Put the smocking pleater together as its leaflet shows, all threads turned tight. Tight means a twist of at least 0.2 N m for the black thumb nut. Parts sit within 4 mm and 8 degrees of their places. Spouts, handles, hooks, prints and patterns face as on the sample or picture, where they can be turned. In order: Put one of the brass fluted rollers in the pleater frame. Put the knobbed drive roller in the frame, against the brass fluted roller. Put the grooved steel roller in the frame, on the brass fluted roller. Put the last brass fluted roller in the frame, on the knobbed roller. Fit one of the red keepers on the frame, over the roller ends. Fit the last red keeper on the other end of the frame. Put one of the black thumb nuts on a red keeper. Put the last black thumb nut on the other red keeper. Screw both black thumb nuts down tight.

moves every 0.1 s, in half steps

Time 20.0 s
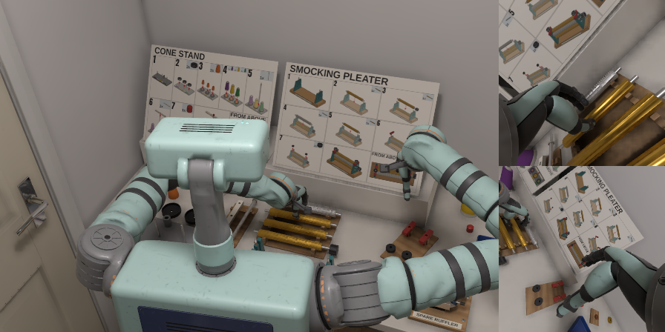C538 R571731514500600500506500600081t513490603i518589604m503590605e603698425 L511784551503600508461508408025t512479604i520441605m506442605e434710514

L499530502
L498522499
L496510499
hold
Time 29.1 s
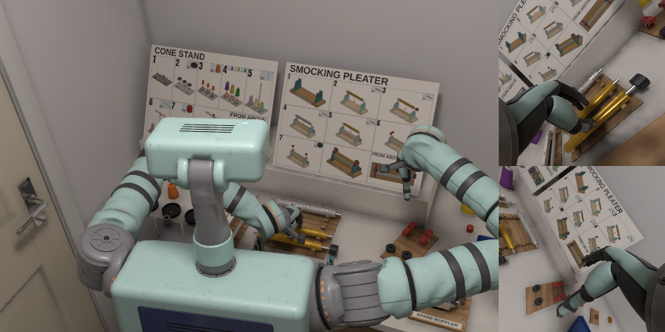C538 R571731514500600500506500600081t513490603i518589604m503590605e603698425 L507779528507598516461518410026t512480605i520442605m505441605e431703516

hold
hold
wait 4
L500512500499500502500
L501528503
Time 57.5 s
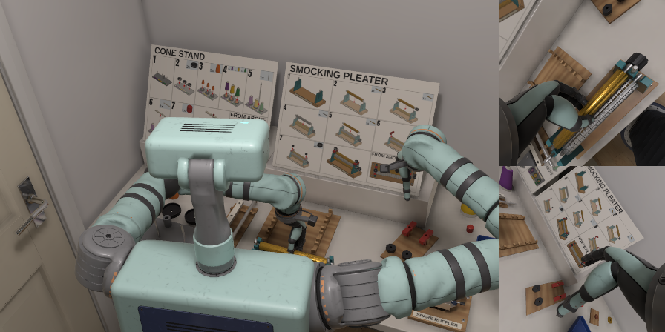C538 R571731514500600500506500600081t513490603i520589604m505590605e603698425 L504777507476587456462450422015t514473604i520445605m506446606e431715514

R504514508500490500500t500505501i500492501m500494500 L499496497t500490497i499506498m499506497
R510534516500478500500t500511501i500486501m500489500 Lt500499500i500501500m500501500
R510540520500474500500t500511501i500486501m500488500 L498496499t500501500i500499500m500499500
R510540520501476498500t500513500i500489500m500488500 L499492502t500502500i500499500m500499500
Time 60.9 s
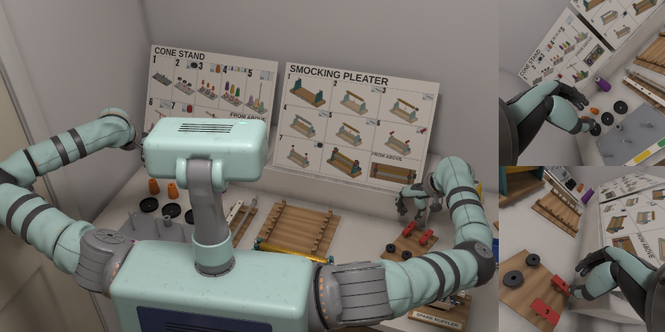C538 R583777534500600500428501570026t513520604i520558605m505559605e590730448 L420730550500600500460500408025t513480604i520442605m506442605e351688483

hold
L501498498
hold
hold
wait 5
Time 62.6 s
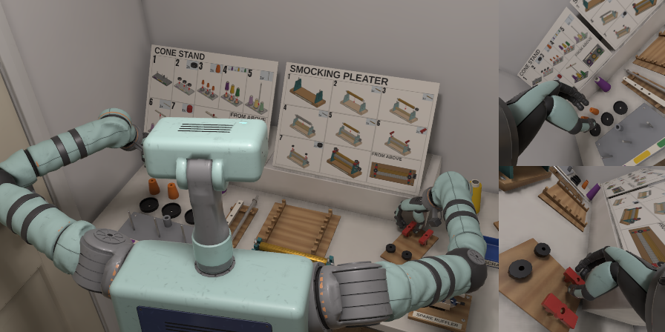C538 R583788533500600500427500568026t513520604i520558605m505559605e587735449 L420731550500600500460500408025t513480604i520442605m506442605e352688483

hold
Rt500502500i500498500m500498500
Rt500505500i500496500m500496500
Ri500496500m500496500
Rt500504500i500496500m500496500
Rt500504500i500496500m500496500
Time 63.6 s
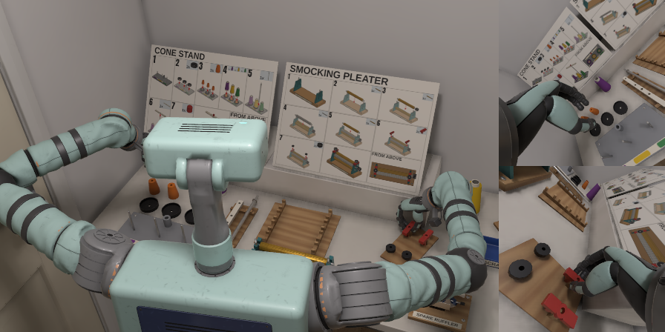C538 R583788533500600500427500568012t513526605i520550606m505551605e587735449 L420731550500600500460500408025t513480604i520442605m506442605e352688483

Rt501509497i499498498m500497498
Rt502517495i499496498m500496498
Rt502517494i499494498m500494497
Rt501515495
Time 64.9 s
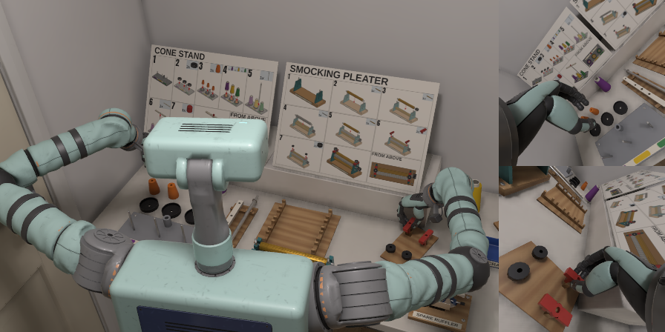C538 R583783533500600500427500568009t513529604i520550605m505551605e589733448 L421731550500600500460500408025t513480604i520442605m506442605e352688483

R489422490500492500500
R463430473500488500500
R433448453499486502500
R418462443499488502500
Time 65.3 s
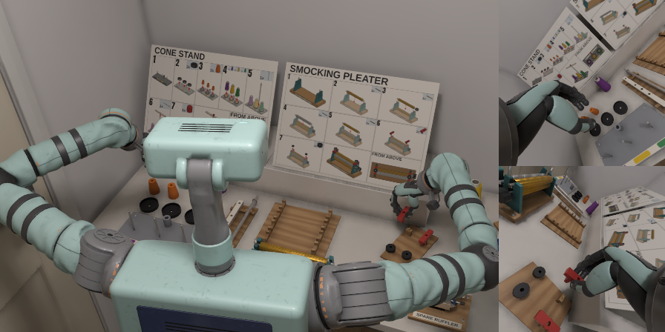C538 R575769528500600500422500562009t513529604i520550605m505551605e594728443 L420731550500600500460500408025t513480604i520442605m506442605e352688483

R413470440499490502500
R411474439499490502500
R411476439499488502500
R413478440499486502500
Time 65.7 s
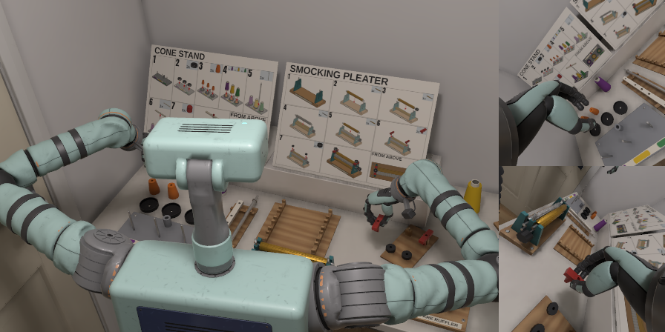C538 R556764515501600501417500556009t513529604i520550605m505551605e597726435 L420731550500600500460500408025t513480604i520442605m506442605e352688483

R411478439499488502500
R411476439499490502500
R413478440499488502500
R414480442499488502500
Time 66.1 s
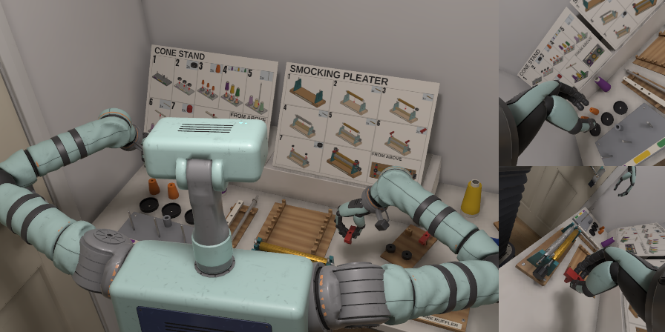C538 R537759503501600501413500548009t513529604i520550605m505551605e599724433 L420731550500600500460500408025t513480604i520442605m506442605e352688483

R421486446499490502500
R449506464499490502500
R478522484499492502500
R493518496
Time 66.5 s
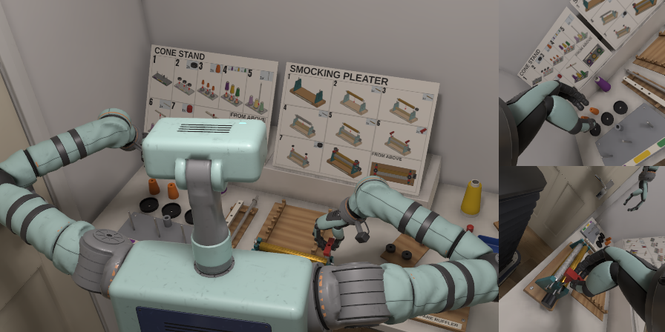C538 R525760495500600501409500542009t513529604i520550605m505551605e597726435 L420731550500600500460500408025t513480604i520442605m506442605e352688483

R499508497
hold
hold
Rt500513496m500492496
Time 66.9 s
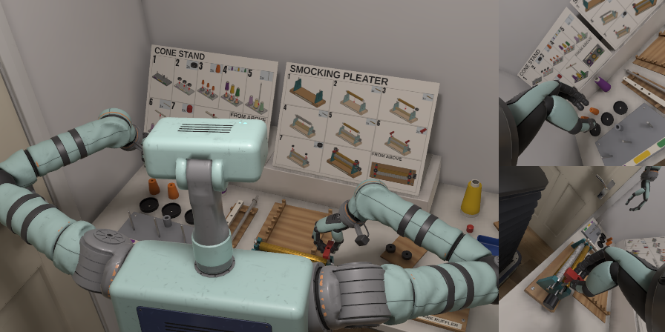C538 R525762495500600501409500542009t513529604i520550605m505551605e597727435 L420731550500600500460500408025t513480604i520442605m506442605e352688483

hold
hold
hold
R501498498
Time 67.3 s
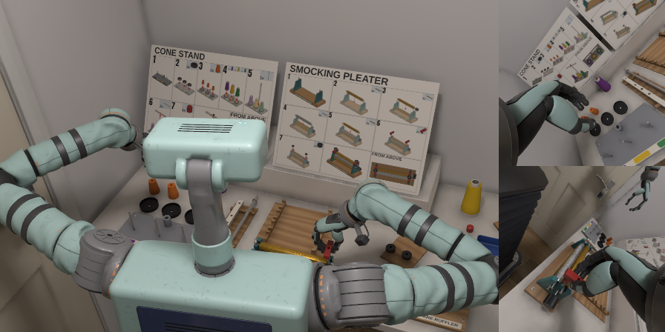C538 R525762495500600501409500542010t512528604i520549605m506550605e597727435 L420731550500600500460500408025t513480604i520442605m506442605e352688483

hold
R501498498
hold
Rt502515495
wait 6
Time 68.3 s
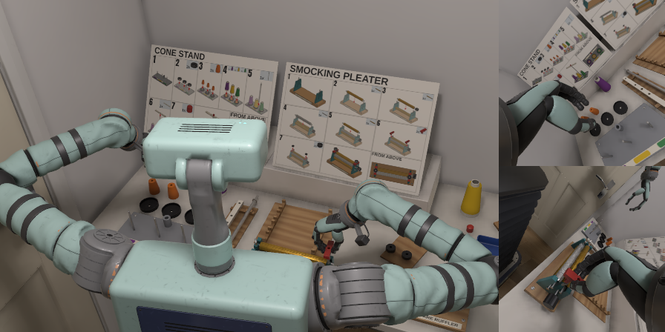C538 R525762495500600501409500542009t513528604i520549605m506550605e597727435 L420731550500600500460500408025t513480604i520442605m506442605e352688483

R499512497497498501500
R497526497497496501500
R497530497
R499526496
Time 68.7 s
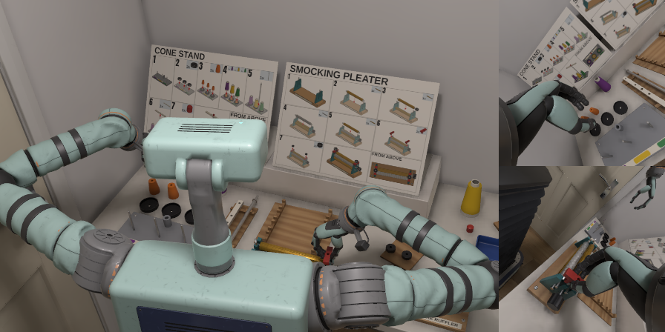C538 R525768495499600499408500540009t513528604i520549605m506550605e596730434 L420731550500600500460500408025t513480604i520442605m506442605e352688483

R501520496
R501516496
R501514498
R499512497
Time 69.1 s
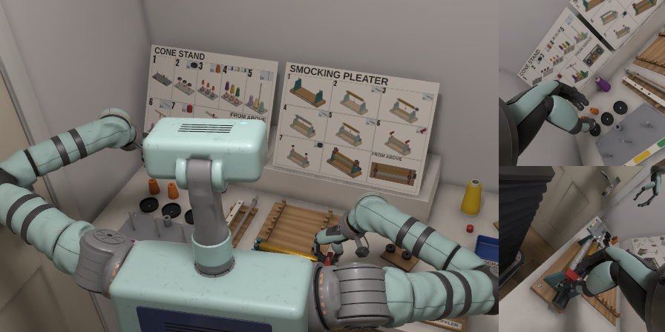C538 R525772495499600499409499540009t513528604i520549605m506550605e595733433 L420731550500600500460500408025t513480604i520442605m506442605e352688483

R499506497
hold
hold
Rt501508498i499497499m499497499
Rt499500500i500499500m500499500
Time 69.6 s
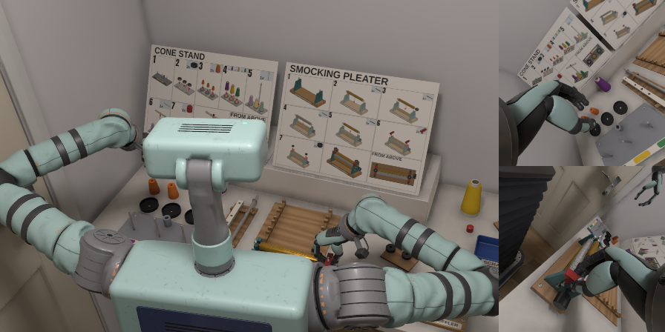C538 R525773495499600499409500540010t513527604i520549605m505550605e595733433 L420731550500600500460500408025t513480604i520442605m506442605e352688483

Rt500499500i500501500m500501500
Rt500499500i500502500m500502500
Rt500498500i500503500m500503500
Rt500498500i500503500m500503500
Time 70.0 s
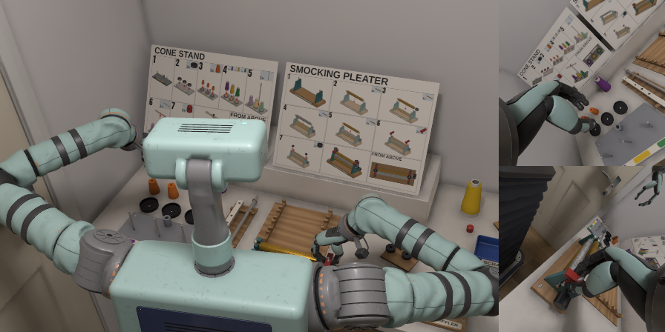C538 R525773495499600499409500540015t513525605i520552605m506553605e595733433 L420731550500600500460500408025t513480604i520442605m506442605e352688483

Rt500494500i500507500m500505500
Rt500496500m500505500
hold
R501498498
hold
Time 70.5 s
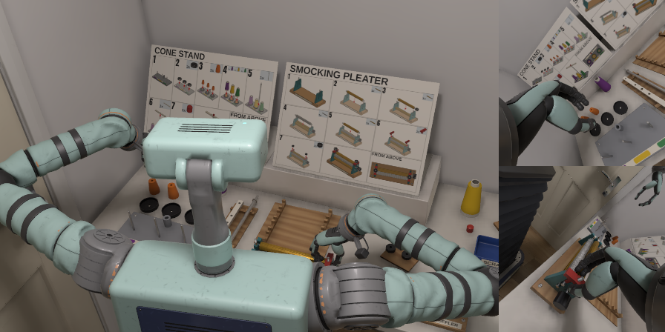C538 R525773495499600499409500540025t512521605i520558605m506558605e595733433 L420731550500600500460500408025t513480604i520442605m506442605e352688483

hold
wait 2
R501486498
R501464498
R506448502500502500500
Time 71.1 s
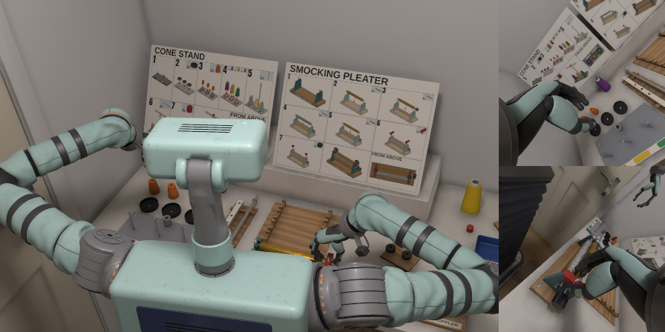C538 R525769495499600500409500540025t512521605i520558605m506558605e596731434 L420731550500600500460500408025t513480604i520442605m506442605e352688483

R518440508500508500500
R543452516500512500500e513470492
R572480530500512500500
R594504540500512500500
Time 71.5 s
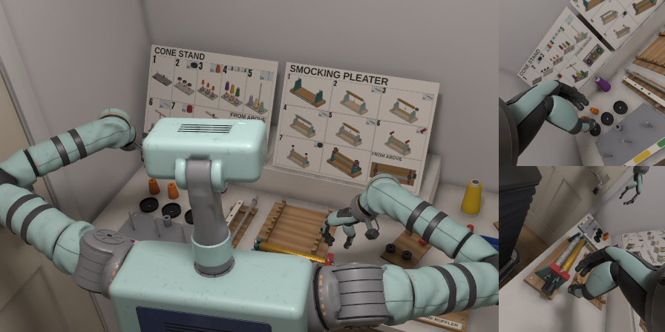C538 R534761499499600500412500547025t512521605i520558605m506558605e599725432 L420731550500600500460500408025t513480604i520442605m506442605e352689483

R599512543500510500500
R598516543501510498500
R598516543501512498500
R598516543501514498500
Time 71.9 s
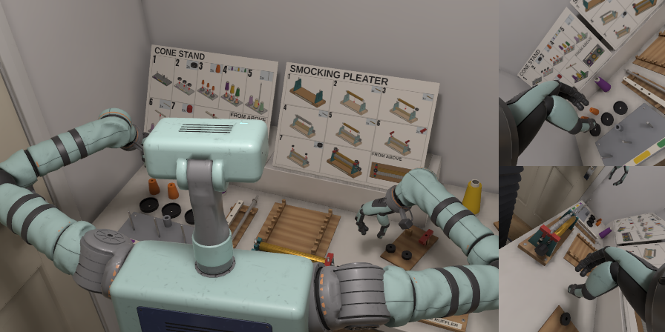C538 R556764509499600499416499554025t512521605i520558605m506558605e600724429 L421731550500600500460500408025t513480604i520442605m506442605e352689483

R598516543501514498500
R598518541501512498500
R596518542501512498500
R594520541501512496500
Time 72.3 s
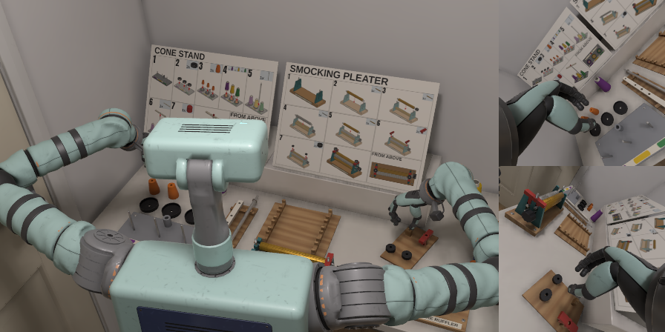C538 R578768518499600499422499562025t512521605i520558605m506558605e598725433 L421731550500600500460500408025t513480604i520442605m506442605e352689483

R590522540501512496500
R568528529501510498500
R534534513501508498500
R508530503501506496500
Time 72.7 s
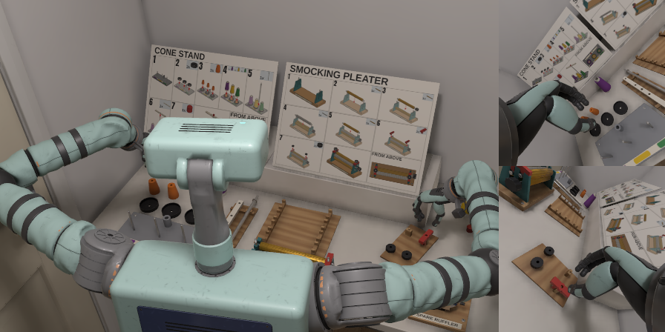C538 R592775525499600500426499568025t512521605i520558605m506558605e595728440 L421731550500600500460500408025t513480604i520442605m506442605e352688483

R499516497
R498504499
hold
hold
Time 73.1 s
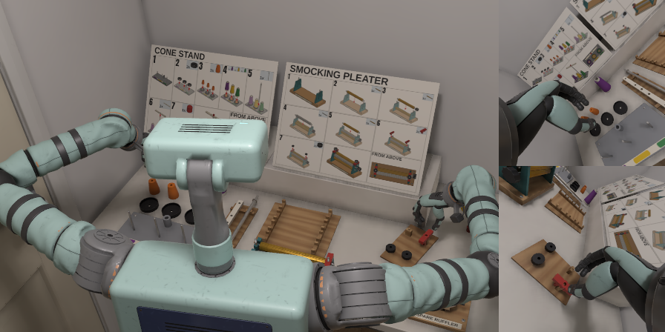C538 R592777525500600500427500569025t512521605i520558605m506558605e594729440 L420731550500600500460500408025t513480604i520442605m506442605e352688483

L499498497
hold
hold
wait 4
R499512497
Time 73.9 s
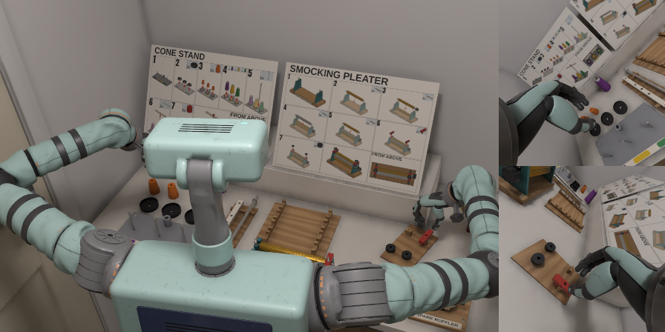C538 R592778525500600500427500569025t512521605i520558605m506558605e594729440 L420731550500600500460500408025t513480604i520442605m506442605e351688483

R499528497499500502500
R499536497
R499536497
R499530497
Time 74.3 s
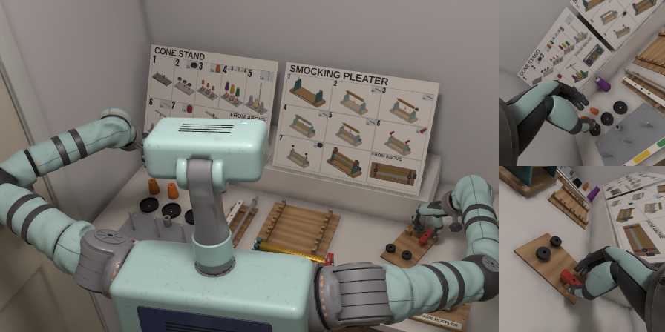C538 R592786525499600499427500569025t512521605i520558605m506558605e592733441 L420731550500600500460500408025t513480604i520442605m506442605e352688483

R497522497
R499510497
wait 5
R498496499
hold
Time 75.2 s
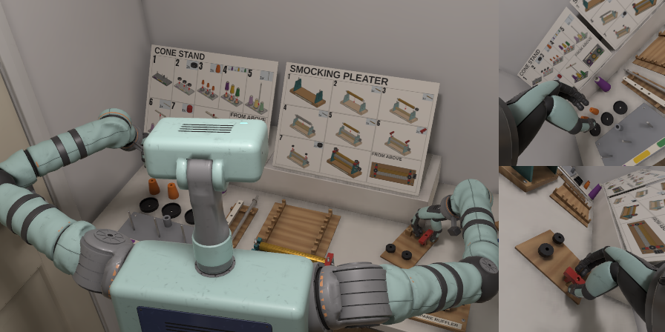C538 R592788525499600500427500569025t512521605i520558605m506558605e591734442 L420731550500600500460500408025t513480604i520442605m506442605e351688483

R499496497
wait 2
Rt500507500i500495500m500496500
hold
Ri500495500m500496500
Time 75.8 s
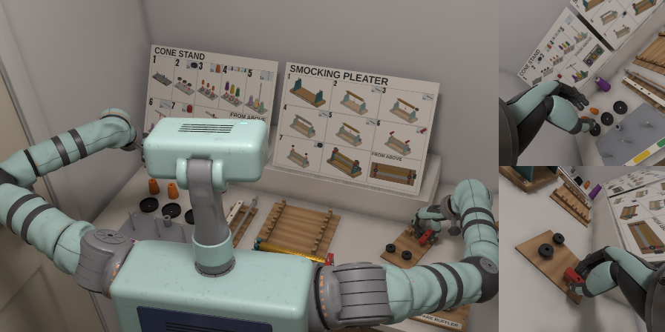C538 R592788525499600500427500569016t512526605i520554605m506555605e591734442 L420731550500600500460500408025t513480604i520442605m506442605e351688483

Rt500506500i500495500m500496500
Rt500501500i500495500m500496500
Ri500495500m500496501
Rt501504499i500498500m500499500
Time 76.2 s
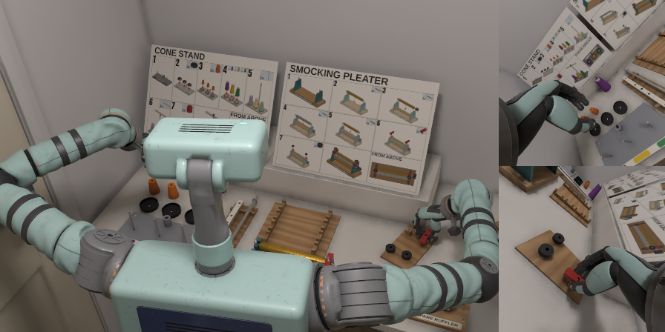C538 R592788525499600500427500569013t512526605i520550606m506552606e591734442 L420731550500600500460500408025t513480604i520442605m506442605e351688483

Rt501512496i499497498m500498498
Rt502519494i499495498m499495497
Rt502519493i498493497m499493496
Rt502516494
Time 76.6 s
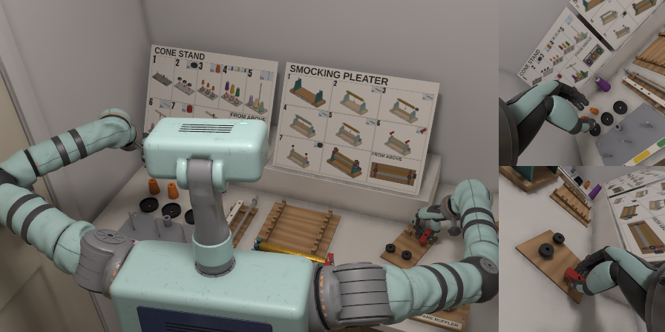C538 R592788525499600499427500569010t513530604i520551605m505552605e591734442 L420731550500600500460500408025t513480604i520442605m506442605e352688483

hold
Ri499492497
hold
hold
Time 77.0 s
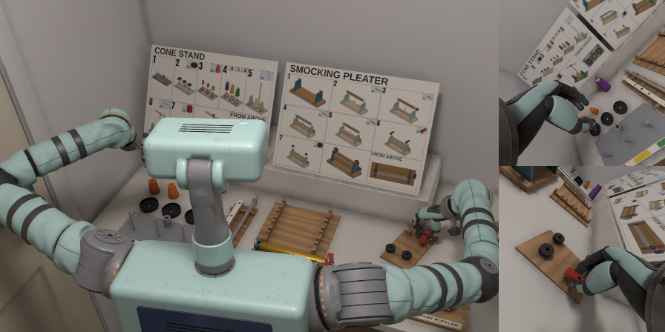C538 R592788525499600499427500569009t513529604i520551605m505552605e591734442 L420731550500600500460500408025t513480604i520442605m506442605e352688483

hold
R499486497
R499466497
R499446497
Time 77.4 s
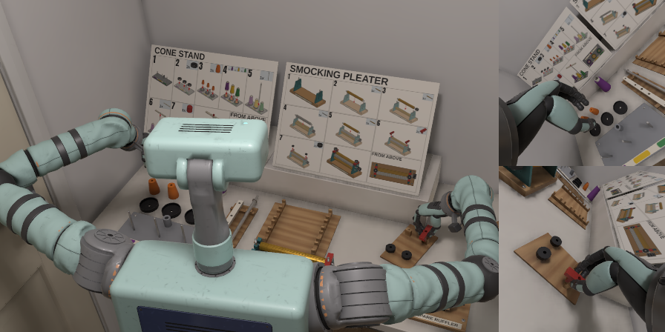C538 R592784525499600500427500569009t513530604i520551605m505552605e592733441 L420731550500600500460500408025t513480604i520442605m506442605e351688483

R499430497500496500500
R476428496500494500500
R439442493500492500500
R413458490500490500500
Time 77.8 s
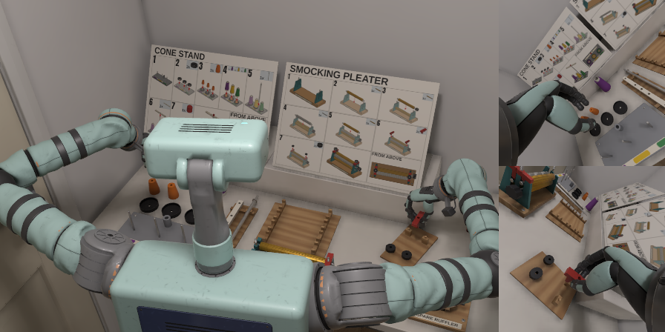C538 R583771524500600500424500565009t513530604i520551605m505552605e595727439 L420731550500600500460500408025t513480604i520442605m506442605e351688483

R403472489500492500500
R399480488501494503500t500515494
R397482487501492503500
R397484487499492502500
